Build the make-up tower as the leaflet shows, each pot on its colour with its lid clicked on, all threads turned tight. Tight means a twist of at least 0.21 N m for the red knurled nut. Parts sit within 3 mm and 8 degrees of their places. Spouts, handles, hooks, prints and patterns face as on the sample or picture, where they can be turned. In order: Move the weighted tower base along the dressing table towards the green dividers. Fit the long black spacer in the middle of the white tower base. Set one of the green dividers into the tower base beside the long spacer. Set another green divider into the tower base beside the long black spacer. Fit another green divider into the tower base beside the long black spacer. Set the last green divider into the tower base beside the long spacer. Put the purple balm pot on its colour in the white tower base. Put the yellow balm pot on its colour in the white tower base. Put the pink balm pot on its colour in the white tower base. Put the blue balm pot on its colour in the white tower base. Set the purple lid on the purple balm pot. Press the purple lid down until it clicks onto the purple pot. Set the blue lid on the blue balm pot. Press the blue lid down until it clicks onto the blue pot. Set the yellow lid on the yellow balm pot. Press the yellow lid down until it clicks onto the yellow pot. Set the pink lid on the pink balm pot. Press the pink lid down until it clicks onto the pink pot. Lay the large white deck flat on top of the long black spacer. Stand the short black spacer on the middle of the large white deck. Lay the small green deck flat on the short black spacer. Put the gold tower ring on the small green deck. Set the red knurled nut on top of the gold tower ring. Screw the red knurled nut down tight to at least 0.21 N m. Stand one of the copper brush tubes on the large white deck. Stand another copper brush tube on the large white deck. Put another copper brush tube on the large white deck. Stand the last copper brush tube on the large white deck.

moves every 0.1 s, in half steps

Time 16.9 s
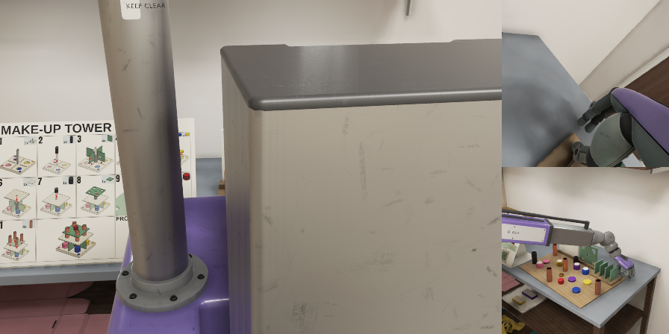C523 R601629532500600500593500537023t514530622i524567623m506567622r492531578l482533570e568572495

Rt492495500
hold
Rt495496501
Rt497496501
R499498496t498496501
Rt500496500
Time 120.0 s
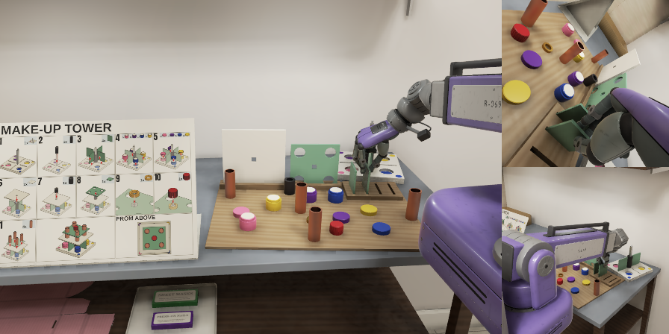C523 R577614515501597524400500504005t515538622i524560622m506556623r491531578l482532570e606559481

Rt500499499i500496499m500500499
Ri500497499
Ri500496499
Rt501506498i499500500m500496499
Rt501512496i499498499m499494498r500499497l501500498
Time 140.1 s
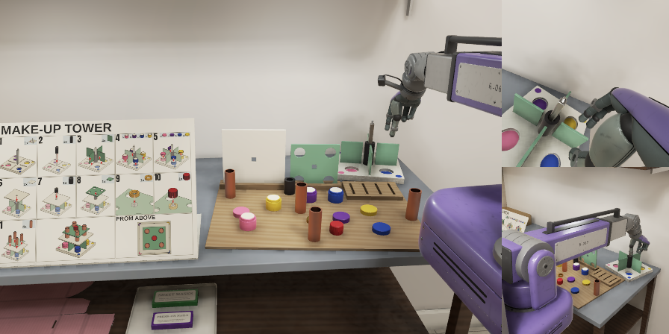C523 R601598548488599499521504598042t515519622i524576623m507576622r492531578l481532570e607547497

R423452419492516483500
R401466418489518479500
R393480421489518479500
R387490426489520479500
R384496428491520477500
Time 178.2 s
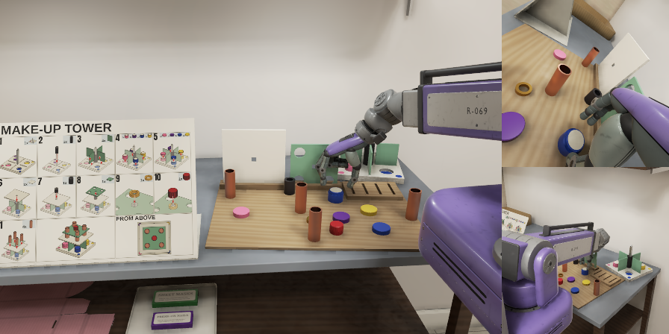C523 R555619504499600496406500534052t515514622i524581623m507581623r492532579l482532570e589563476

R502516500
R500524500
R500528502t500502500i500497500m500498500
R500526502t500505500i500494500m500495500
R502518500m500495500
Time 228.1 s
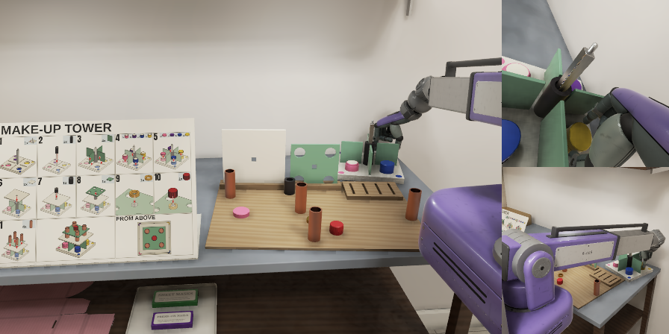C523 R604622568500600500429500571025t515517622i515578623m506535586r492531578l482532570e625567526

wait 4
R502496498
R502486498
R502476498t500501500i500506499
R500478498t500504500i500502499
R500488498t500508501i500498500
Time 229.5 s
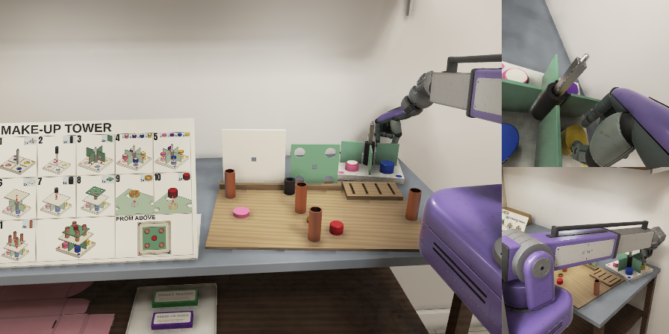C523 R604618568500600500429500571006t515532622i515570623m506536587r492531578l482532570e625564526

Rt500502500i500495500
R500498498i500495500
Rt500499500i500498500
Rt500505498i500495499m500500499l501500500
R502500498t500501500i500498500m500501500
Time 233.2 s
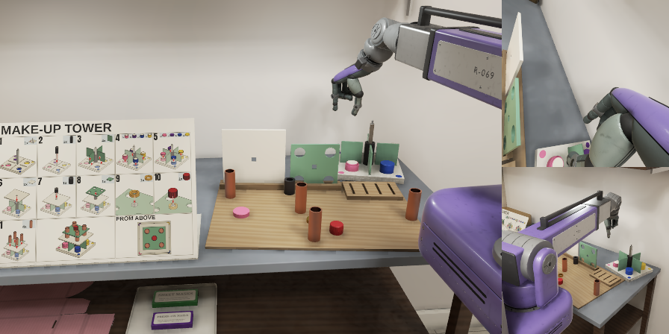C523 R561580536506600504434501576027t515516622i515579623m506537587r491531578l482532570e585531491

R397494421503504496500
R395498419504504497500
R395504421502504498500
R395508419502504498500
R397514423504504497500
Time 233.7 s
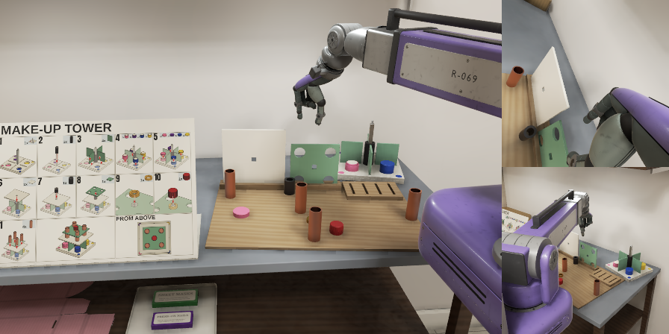C523 R534580516510599507438501578027t515516622i515579623m506537587r491531578l482532570e561531471

R397522423504504497500
R399532422504504497500
R401542424502504498500
R408554429502502498500
R415568435502502498500
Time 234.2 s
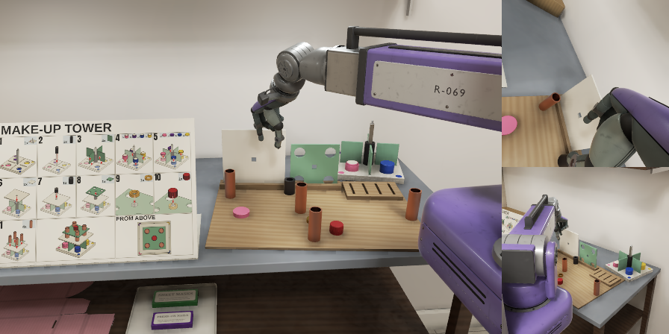C523 R508590497514599510440500580027t515516622i515579623m506537587r491531578l482532570e539539454

R426584443502502498500
R439598453502502498500
R457608465502502500500
R471608478
R486588488
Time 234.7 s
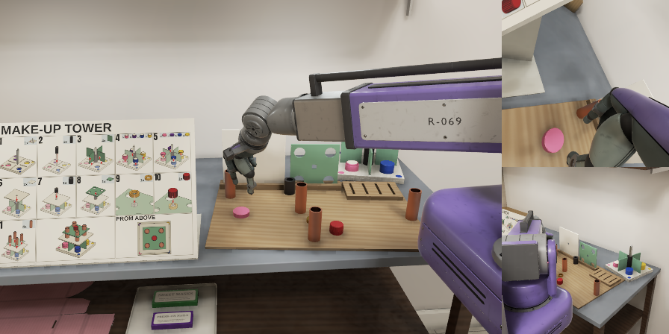C523 R494612487516598511442500581027t515516622i515579623m506537587r491531578l482532570e525560445

R495560495
R500530498
hold
hold
hold
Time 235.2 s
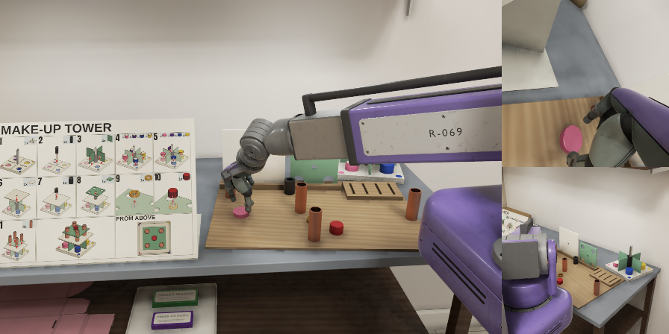C523 R493624486515598511442500581027t515516622i515579623m506537587r491531578l482532570e524567445

hold
hold
hold
R504498501
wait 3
R502510500
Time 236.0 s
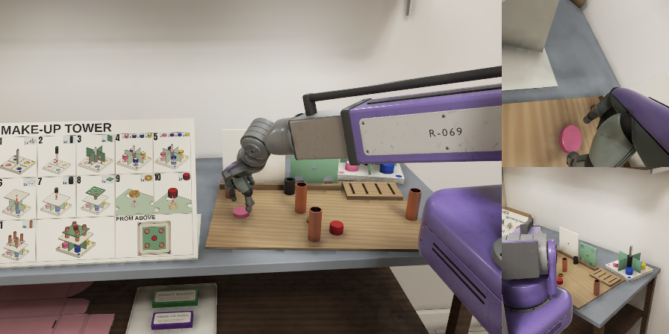C523 R493624486515598511442500581027t515516622i515579623m506537587r491531578l482532570e524567445

R502520500
R502522500
R502518500t500502500i500504500
R502512500t500506500i500501500
Rt500509500i500496500
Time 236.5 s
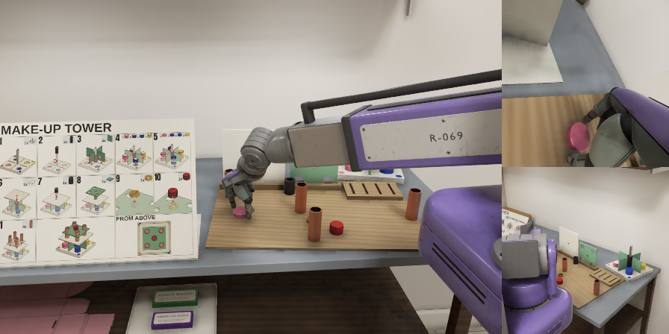C523 R493629486515598511442500581025t515519622i515581623m506537587r491531578l482532570e524571445

R502500500t500509500i500492500
Rt500502500i500493500
Rt500502500i500494500
Rt500502499i500501500m500499499r500500499
Rt501509498i501497500m500498496r500499496l501500497
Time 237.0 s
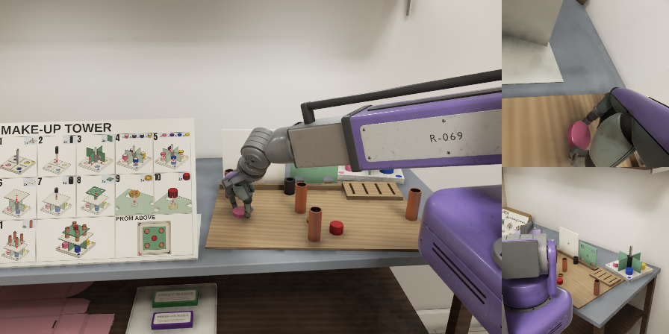C523 R493629486515598511442500581018t515523622i515576623m506536587r491531578l482532570e524571445

Rt502514496i502491499l502499496
Rt501512497i501489499m500498496r500499496
Rt501518496i501481497m500498496r500499496l502500496
Rm500498496r500499496l502500496
Rm500499496r500499496
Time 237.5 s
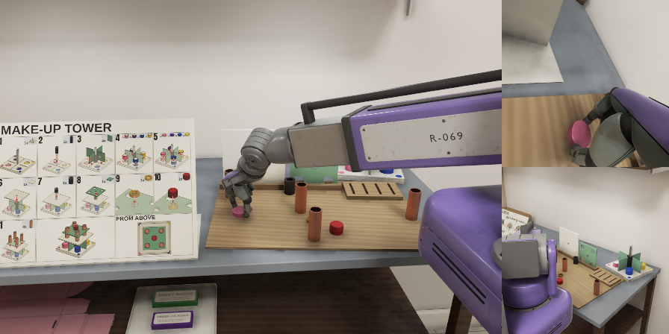C523 R493629486515598511442500581013t515526622i515575623m506533580r492530573l484531563e524571445

Rm500499496r500499496l501499496
R502490500m500499496r500499496l500499496
R502478500m500499496r500499496
R504456499m500499496r500499496l500500497
R506432501m500499496r500500496
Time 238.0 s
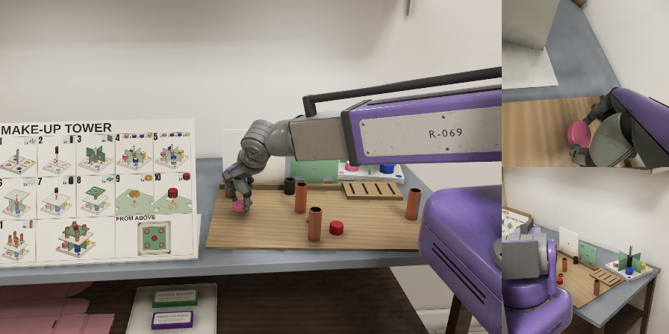C523 R493625486515598511442500581013t515526622i514575623m507532575r492528568l483530559e524568445

R517408510
R533392524m500500497r500500497
R556390539500498500500
R573404553500496500500
R589424563500496500500m500501498r500501498
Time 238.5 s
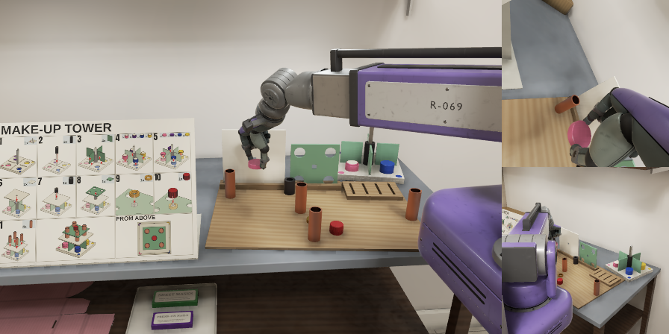C523 R505598495515598511440500580013t515526622i514575623m507532571r492528565l483531557e534547451

R598444572500496498500
R607460577500496498500
R609474580502496500500
R611484580502496500500
R611494580502496500500
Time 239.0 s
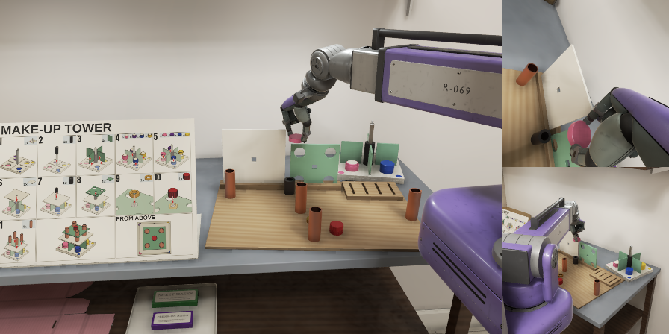C523 R529590513514598512438500578013t515526622i514575623m507532570r492529565l483531557e556540466

R611502580500496500500
R611508580500496500500
R609516579500494498500
R607524577t500518494r500500498
R602540573502496500500
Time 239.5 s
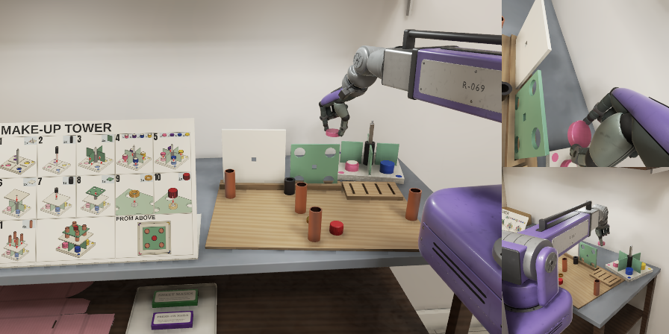C523 R557594533514598512434500575013t515526622i514575623m507532570r492529565l483531557e579542485

R598558570502496500500
R582578558
R560592541
R535588524502498500500
R517568510
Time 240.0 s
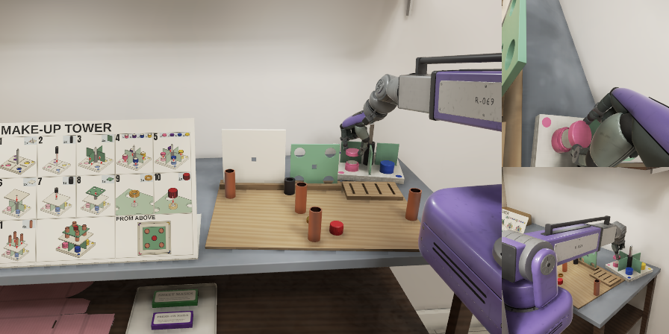C523 R575615547514598513432500573013t514526622i514576623m507532570r492529564l483531557e594559498

R506538501
hold
hold
hold
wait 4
R500500498
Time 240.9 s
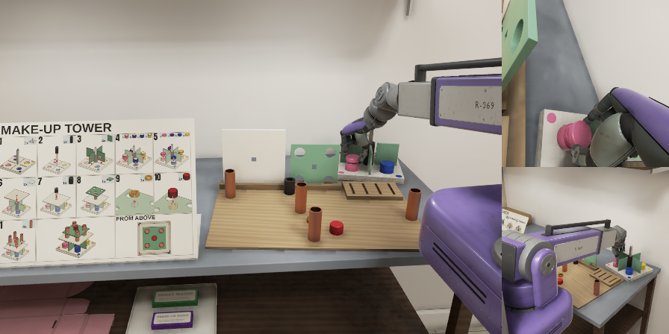C523 R575619547514598513432500573013t514526622i514576623m507532570r492529564l483531557e594563498

R499500496
R499504496
R500506498
R500510498
R502510498
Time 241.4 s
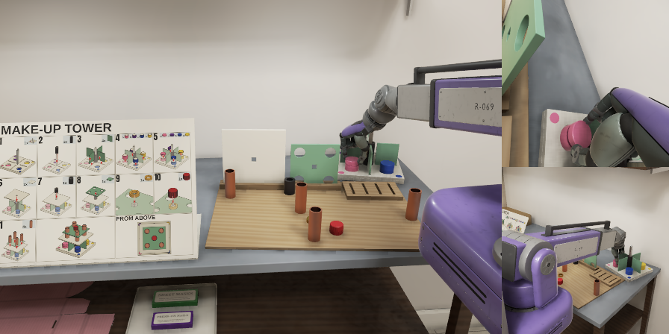C523 R575621547514598513432500573013t514526622i514576623m507532570r492529564l483531557e594565498

R502510498t503518495
R502508500
R502504500
hold
R502498498
hold
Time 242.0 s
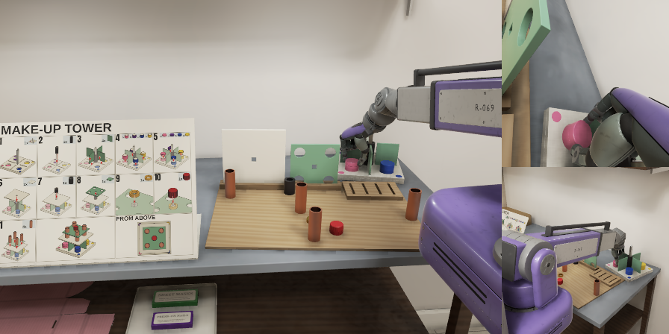C523 R575622547514598514432499573013t514527622i514576623m507532570r492529564l483531557e594566498

hold
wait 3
R500500500t501509498i501491500r500500499
R498500502t499500500i501500500r500500499
R496500503t500499500i500501500r499500500
R497498504r499500500
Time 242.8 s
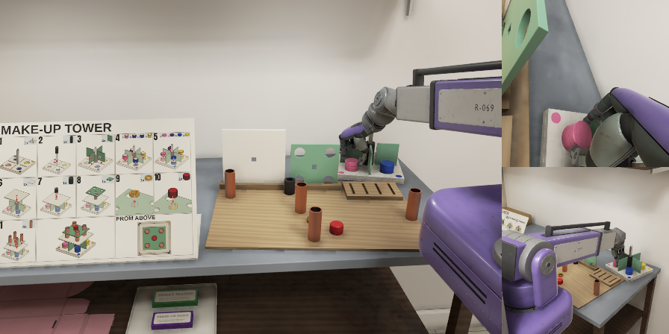C523 R575622547514598513432500573015t513525622i515577623m507532570r492529565l483531557e593566498

R498486502t501500500i500501500r500500499
R500474500t502502500i501495500m500504517r499503513l499502514
R502476500i500492500
R504486501t501501500i500492500
Ri500493500
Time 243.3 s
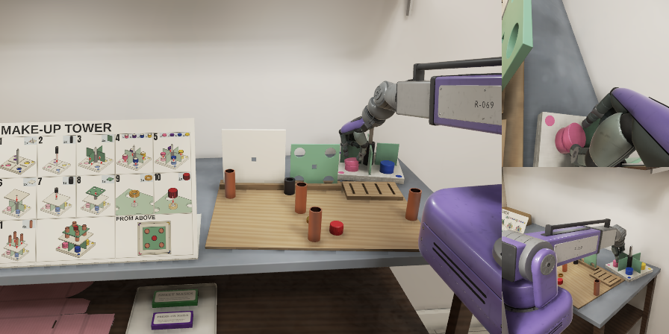C523 R575618548514598513432500573013t515526622i515570623m507536586r491532578l482532570e593563499

Ri501493499
Ri501493499
R502500500
Ri500500501
hold
Ri500501500
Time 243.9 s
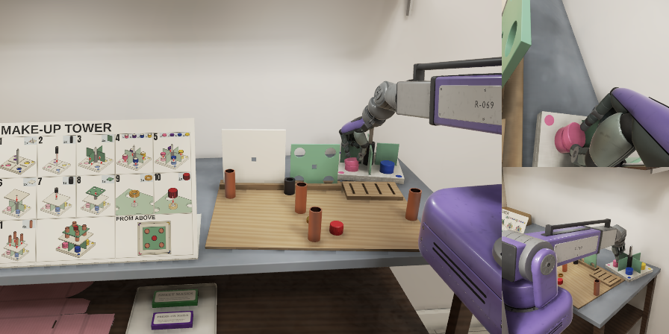C523 R575618548514598513432500573010t515526622i516564623m507536586r491532578l482532570e594563499

Ri500498500
Rt500506499i500497500
Rt500503500i499504501
Rt500506499i500501500
Rt500501500i500499500
Rt500507498i501491498m500499499r500499498l501500499
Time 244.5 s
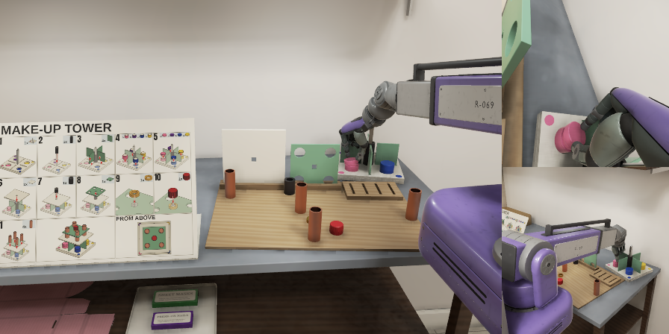C523 R575618548514598513432500573006t515530622i515565623m507536586r491532578l482532570e594563499

Ri501491498m500498496r500499496l501499497
Rt501506498l501499496
Rm500498496r500499496
Ri500499500m500499496r500499496l501500497
R502504498t500502500i500499500r500499496
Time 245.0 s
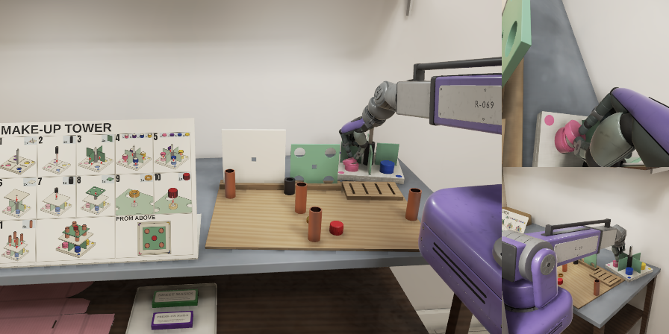C523 R575618548514598513432500573000t516536620i517555621m507534582r491530574l482531566e594563499

R502508498t500502499i500498499m500499497r500499496l501500498
R502510498t499497502i499506501m500502507r500501503l500501503
R502512500t499496503i499507502r500501503
R502514500t499496503
R502516500i499506501r500501503l500501502
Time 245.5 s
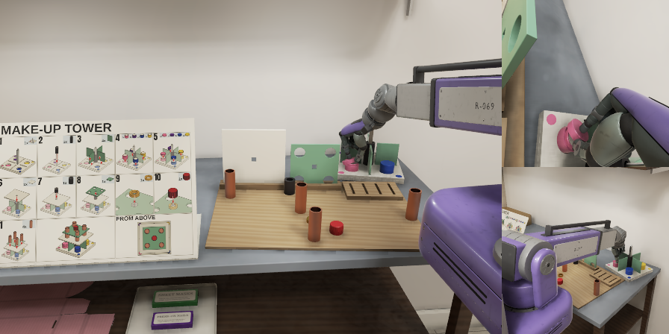C523 R575620548514598514432499573000t515533622i516560622m507536587r491531575l482532567e594565499

R502520498t500501500i499505501l500501502
R504522497
R504526497t501502499l500500503
R504526499
Rl500500501
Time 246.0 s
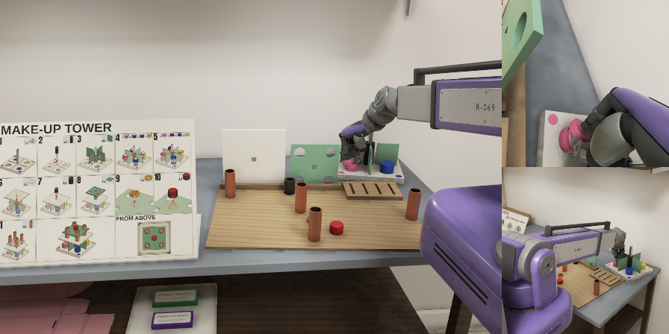C523 R575621548513598515432498573003t514533622i515565623m507536587r491532578l482532570e594566499

Ri500499500l500500501
Ri500498500
Rt501502499
Ri500497499
R504528501i501496499
R504532501
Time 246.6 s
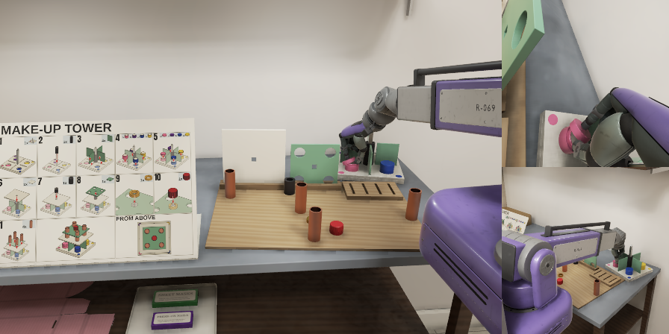C523 R574621548512598515432497573004t515532622i515565622m507536587r491532578l482532570e594566499

R504534499i501495499
Rt502504499i501492499
Ri501491499
Rt502505499
hold
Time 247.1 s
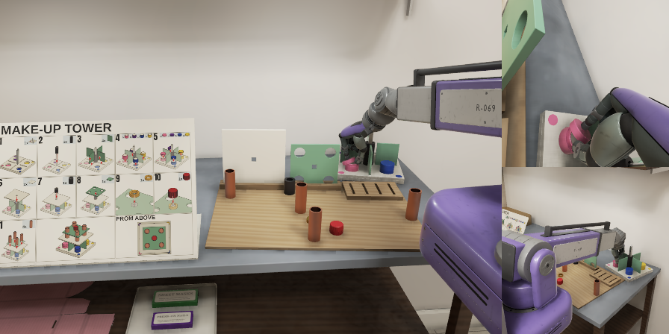C523 R574621548512598516432497574004t514531622i515565623m507536587r491532578l482532570e594566499

R504532499494500497500t503506499i502491498
R504526499494502497500
R504516497496506497500t503504499i501493498
R502508498496506497500t502505499i500497500
R501500496496506499500t502507498i501496500m500500498r500499498l501500500
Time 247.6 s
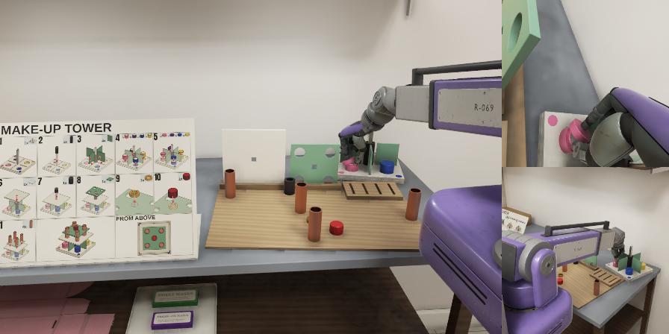C523 R574621548514598514435499576003t515532622i515565622m507536587r491532578l482532570e593566498

R502498498t501508497i501494499m500499497r500499496l501499497
R502500498498504498500t500506498i501495499m500498496l501499496
Rm500498496r500499496
Rt499504499i501494499m500498496r500499496l501499496
Rm500498496r500499496l501500496
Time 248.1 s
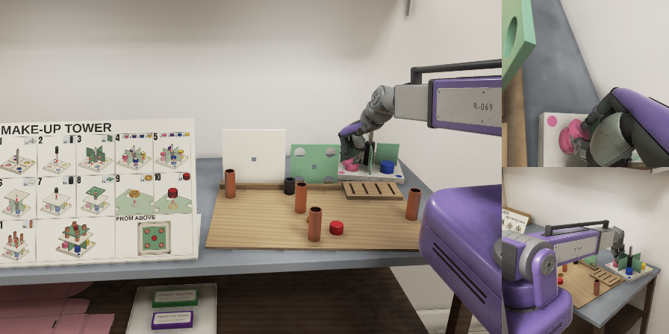C523 R574620547515598512436500577000t515535621i516564622m507534582r492530574l482531566e592565498

Rt501505498i501495499m500499496r500499496
R505500495500502500500r500499496
R505500493500504500500
R507500493500504500500t500501500i500498500m500501503r500500501l500500502
R507500493500504500500t499493501i499502500m500501505r500501503l500501506
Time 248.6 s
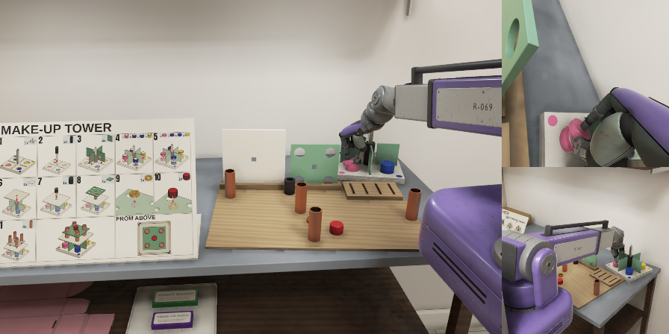C523 R575620547515598512438500579000t516536621i515566623m507533580r492529571l483531563e592565497

R507498493500506500500t499490501i499504500m500501505l499501505
R507498493i500503500m500501503r500501503l499502504
R507498495500504500500m499501503r499501503l500501502
R505498495m499501502l500501502
R505498495500502500500m500501502r499501503
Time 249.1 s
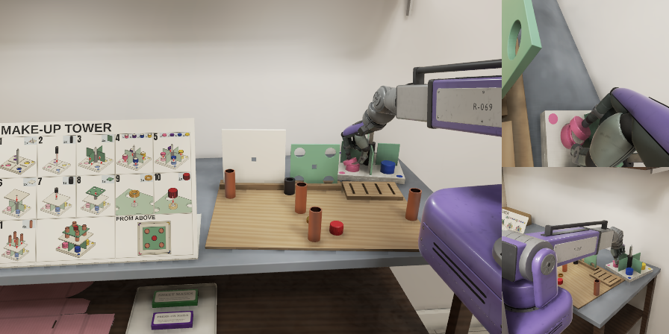C523 R576620545515598512441499581011t514527621i515571623m506535585r491531576l482533568e592564495

R504498497500502500500m500502502r500500502
Ri500498500
Rm500501501l501500502
Ri500498499
Ri500498499
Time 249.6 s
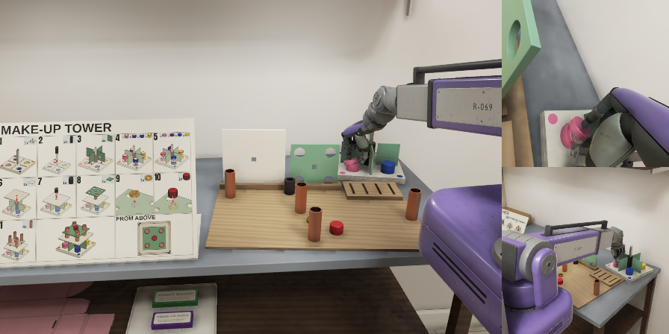C523 R576620545515598512441499581012t514526621i515570623m506537587r491531578l482533570e592564495

Ri500498499
Ri500498500
Ri500499500
R502500498
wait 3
R504494497
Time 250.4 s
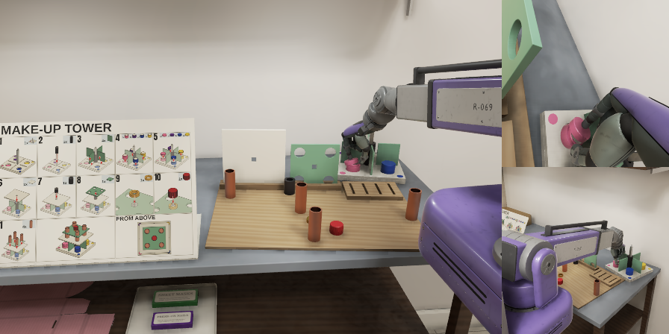C523 R576620545515598512441499581011t514526621i515568622m506537587r491531579l482533570e592564495

R504488497i500500501
R502484500
R499482504i500503501
R495486509t501504501i500499500
R491490511i500495500
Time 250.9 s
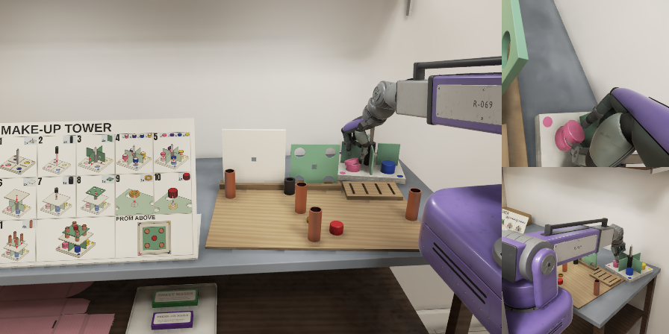C523 R576617546515598512441500581010t515528622i515569623m506537587r491531579l482533570e592562496

R491494511i501493499
R493496509t500505500i501494499
Rt500503499i500498500r500500499
Rt500507497i500495499m500499498r500500497l500499499
Rt500502500i499503501m499500500r500500499l500500501
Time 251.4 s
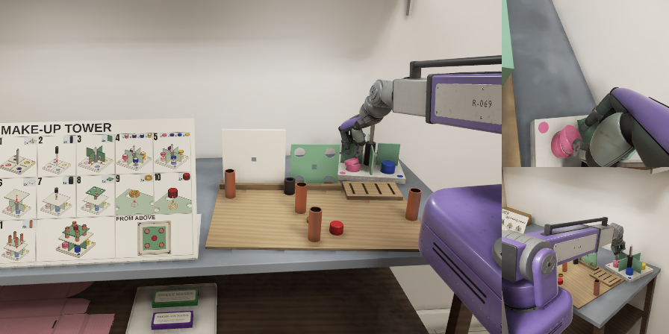C523 R574616548515598512442500581000t515535621i516561622m506536586r491531578l482532569e591561498

Ri500501500m499500500
Ri500501500m500500501
Rt500501500i500499500
Rt501507497i501493499m501499497r500499497l501500498
Rt500499500i499505501m501500500r500500499l500500501
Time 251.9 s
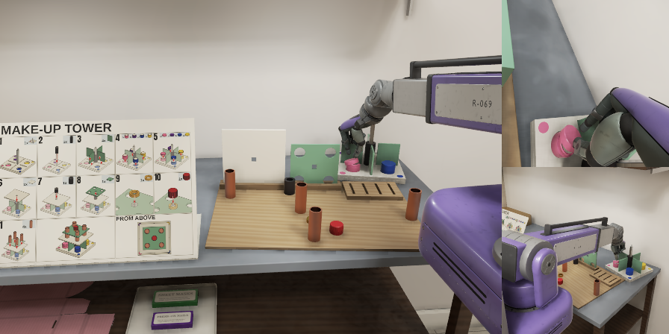C523 R574616548515598512441500581000t516537621i516560622m506536586r491531577l482532569e591561498

R502500502t500498500i500502500m500501500
R501504504t499497501i500501500r500500501
R501506506t499498501i500498500m499500501
R500508502i500498500
R504508499
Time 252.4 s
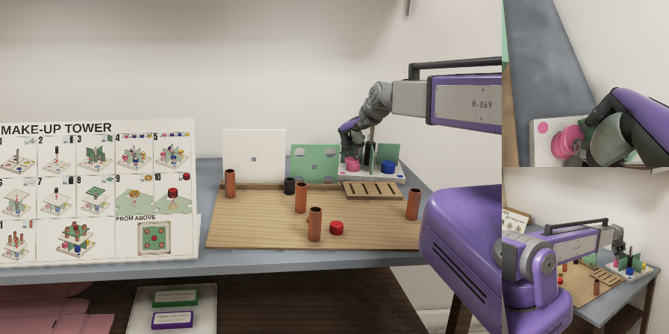C523 R574618549515598512441500581000t514534622i516562622m506536587r491531579l482532571e590562499

R505506495
R500498500t501500500
Rt501498501
hold
hold
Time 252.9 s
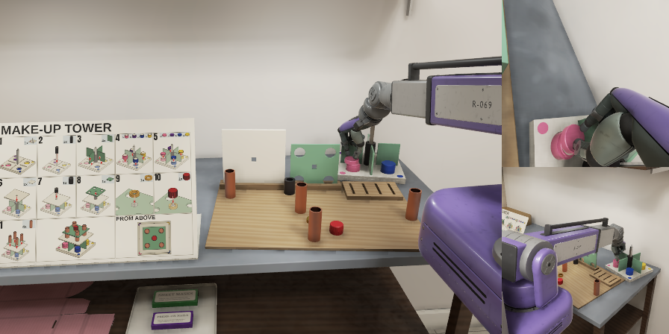C523 R574618549515598511442500581000t514534622i516561622m506536587r491531579l482532571e590562499

Rt501499500
hold
R502500500
R504500497t501499500
R505500495
R507500493t501499501
